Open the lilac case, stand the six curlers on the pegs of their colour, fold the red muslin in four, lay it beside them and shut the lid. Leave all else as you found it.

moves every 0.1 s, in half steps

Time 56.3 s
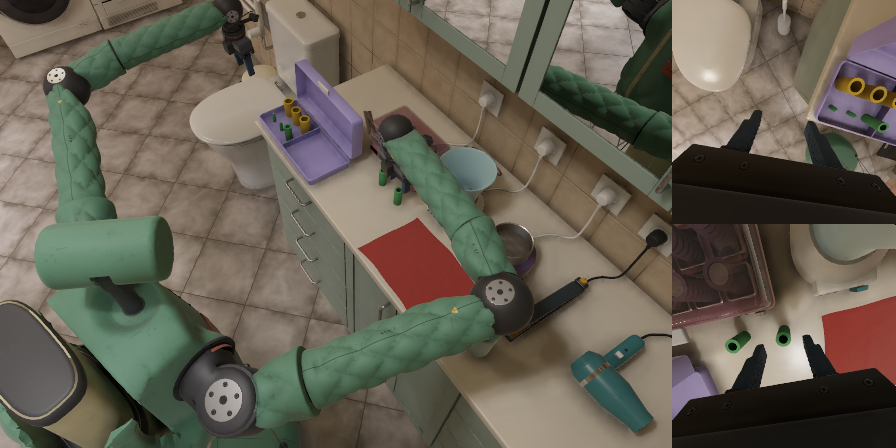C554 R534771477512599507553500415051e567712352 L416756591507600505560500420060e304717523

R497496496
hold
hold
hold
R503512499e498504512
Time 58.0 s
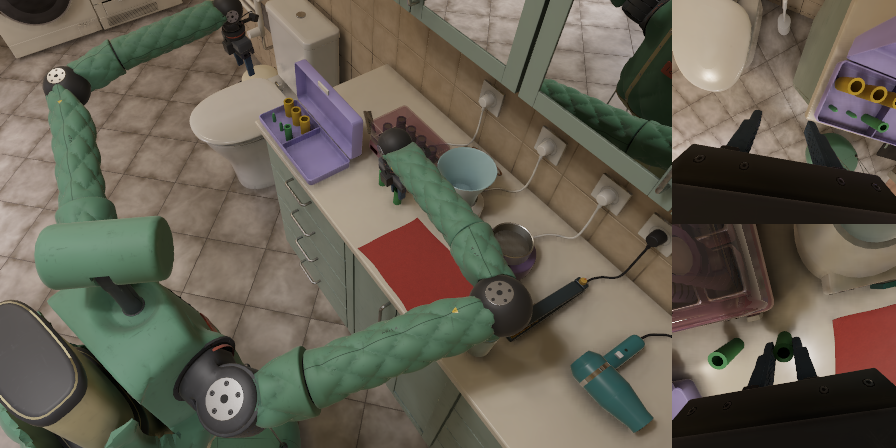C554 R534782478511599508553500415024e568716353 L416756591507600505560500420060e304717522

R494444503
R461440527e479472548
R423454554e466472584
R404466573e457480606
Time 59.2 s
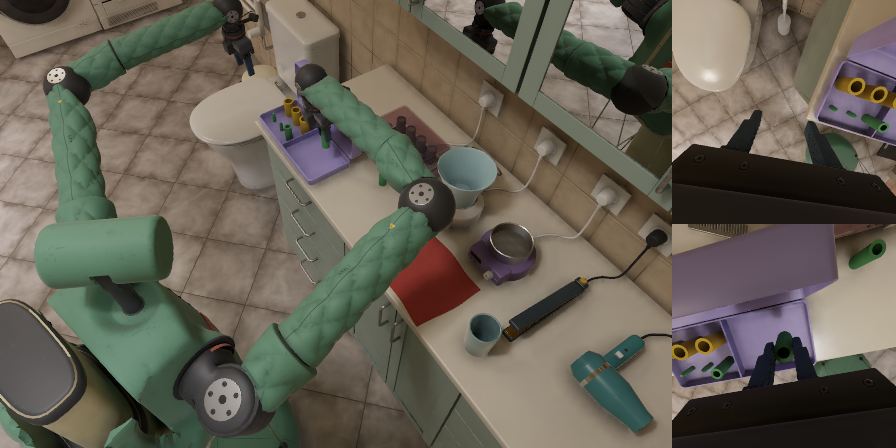C554 R479763520512599507553500415024e537703403 L416756591507600505560500420060e304717523

R398476575
R398478575
R399478573
R398478575
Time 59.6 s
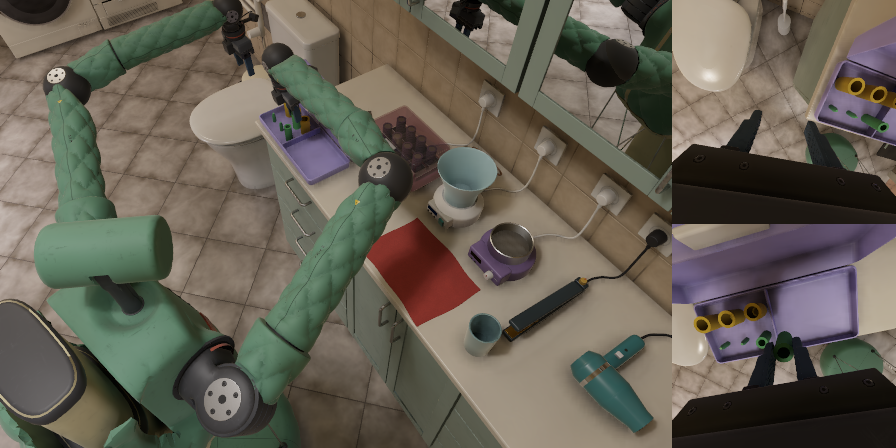C554 R456758537511599507553500415024e517702421 L416756591507600505560500420060e304717523

R403480575e383512582
R419498575
R441514572
R480534553
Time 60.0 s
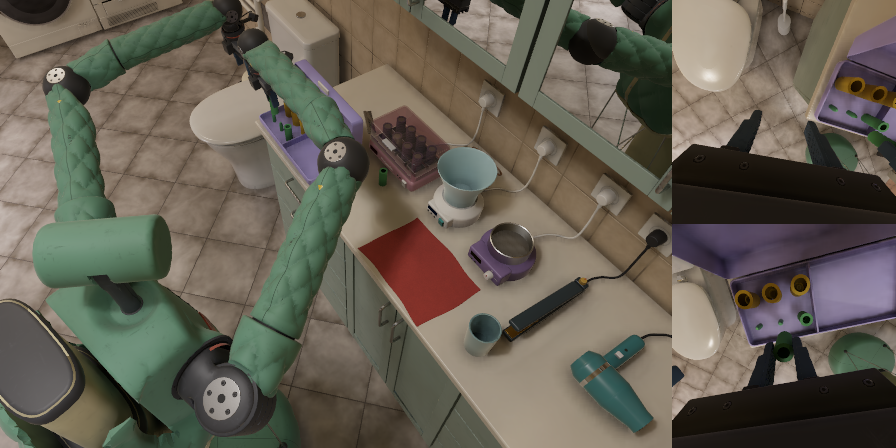C554 R440760553511599507553500415024e495705435 L416756591507600505560500420060e304716523

R517540527
R525526509
hold
R500496496
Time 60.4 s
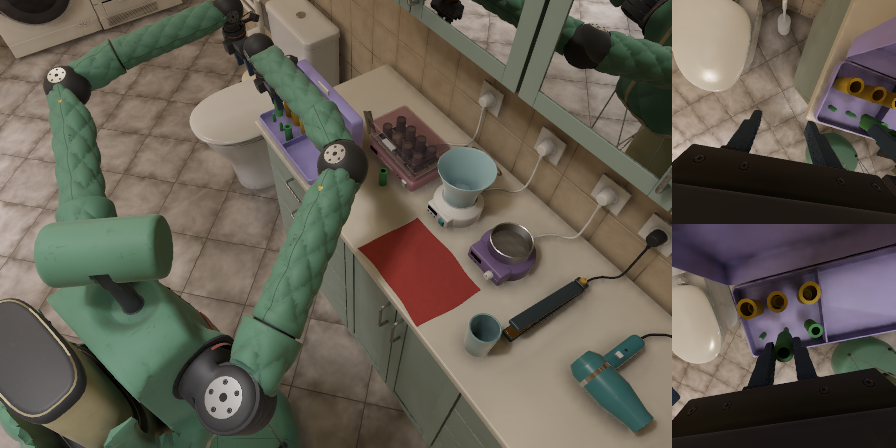C554 R443765556511599508553501415024e494709437 L416756591507600505560500420060e304716523

hold
R499500497
R502516496
R503530495
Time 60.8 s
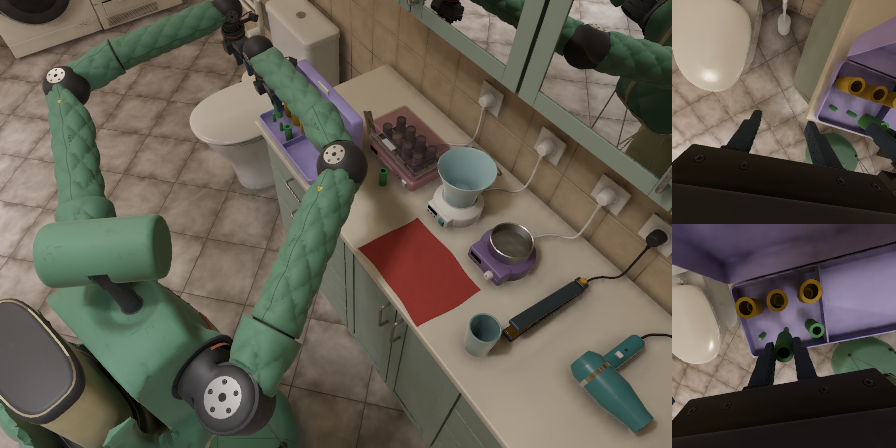C554 R443768556511599508553500415024e494710438 L416756591507600505560500420060e304716523

R503536495
R500536496
R499536497
R499536497
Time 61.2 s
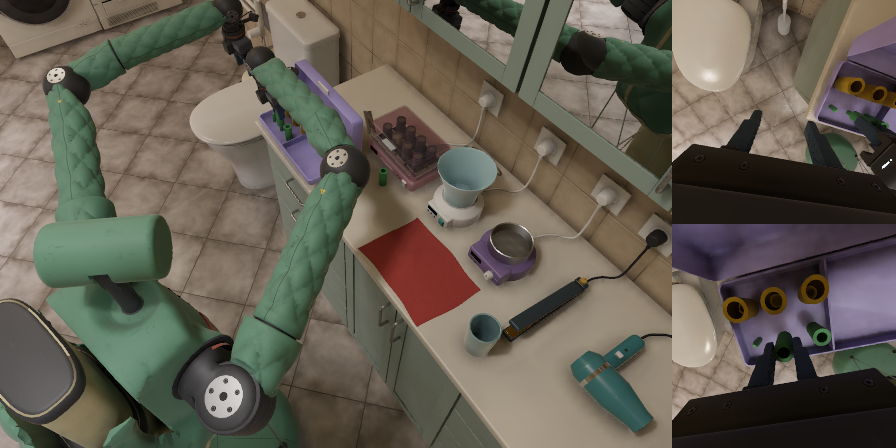C554 R443776556512599508553500415024e496714438 L416756591507600505560500420060e304716523

R499534497
R500528496499500497510
R500516496499500497506
R499504497500500500500
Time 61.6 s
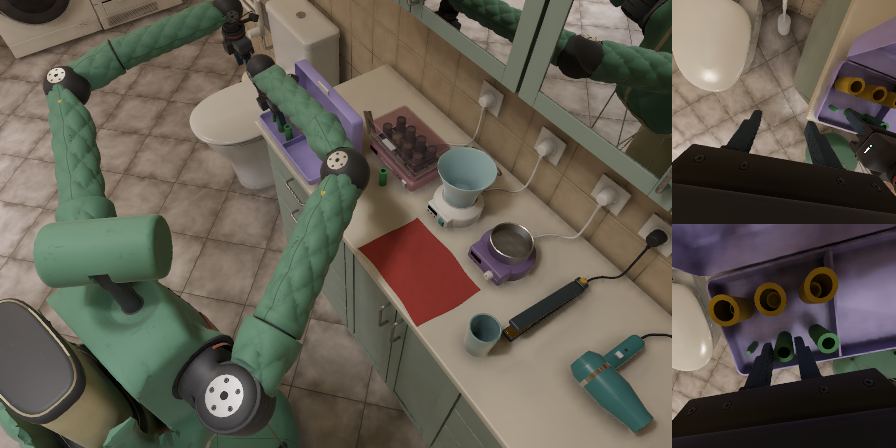C554 R443782556513599507553499415030e496717439 L416756591507600505560500420060e304716523

hold
R502492496
R502468496
R505442491 L504496493500500500491
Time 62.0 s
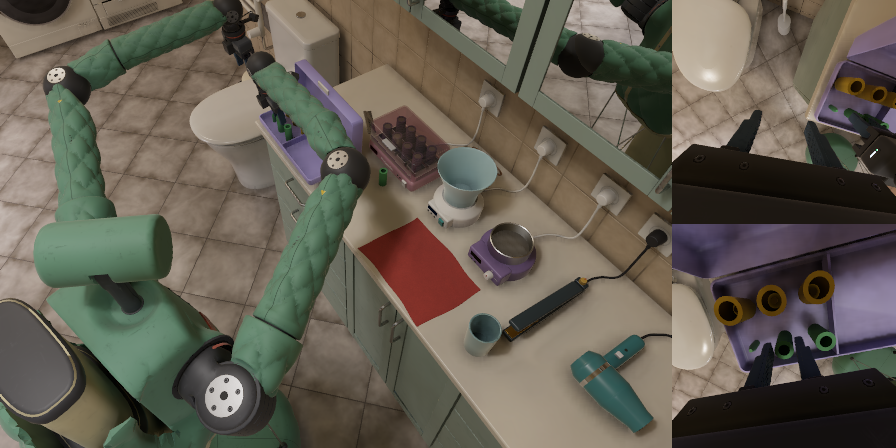C554 R443778556512599507553500415030e496716439 L416756591507600505560500420060e304716523

R529438468 L517496473
R558450438500500500494 L535496448501502498500e516496504
R581468417e585476444 L559494420502502496500e520494504
R589482407500500500500e591482436 L573494403503502495500e527494508
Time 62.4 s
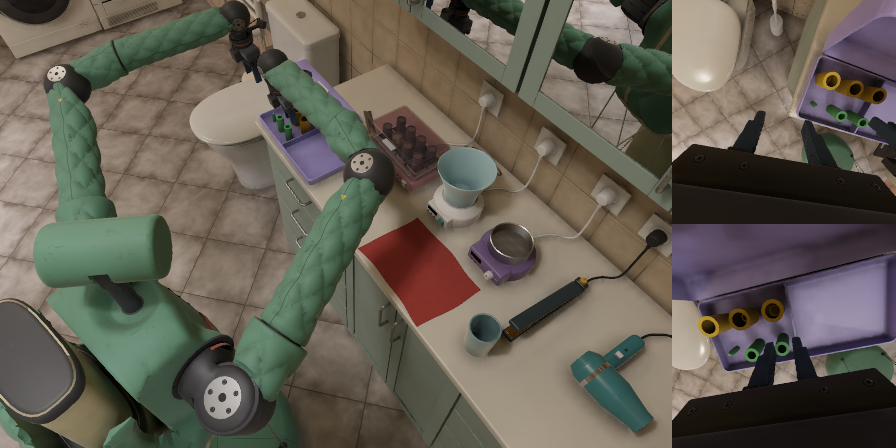C554 R456769542512599508553500415024e509708429 L425756578509599506560500420051e306715523

R590490405501502498500 L577498396502502496500e535492510
R590494405 L577498396502502496500e540490510
R589492407 L576498398503502495500e544490510
R592492404 L577498394503502495500e551488511
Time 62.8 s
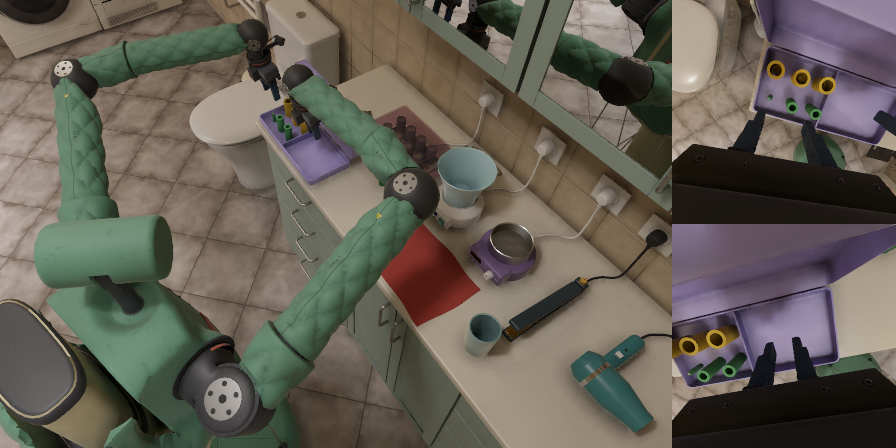C554 R476768522513599508552500415024e530704411 L442756556512599509559500419051e311712524

R593492403500502500500 L578496392502502496500e560486512
R590492405 L577494396502502496500e561484510
R589494407498502499500 L577496396503502495500e566482508
R589494407 L576496398e573480508
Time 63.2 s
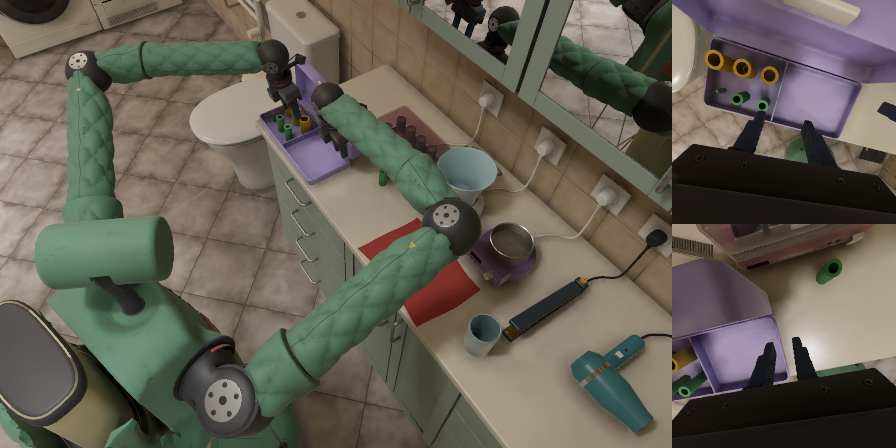C554 R496767502514599508551500414024e547703389 L459756534515598511557500418051e323707525

R589498407499500497500 L577498396500502496500e580482507
R589502407 L577498396503502495500e584482504
R590504405500502500500 L577498394503502495500e588480502
R589506407500502500500 L577496396502502496500e592478497
